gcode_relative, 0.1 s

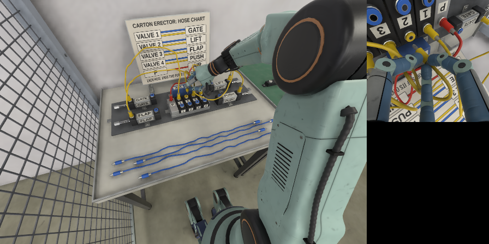R 563 5 135, 44 52 -73, 42 60 68, 9, tips 0 -17 147, 10 3 145, -9 3 145. Base. Head -17 53. Camera 52 188 553, 58 -18 -80, -29 -96 0

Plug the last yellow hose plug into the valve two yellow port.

G91 G1 X0.6 Y0.2 Z0.4 A0.0 B0.0 C0.2 S0.0
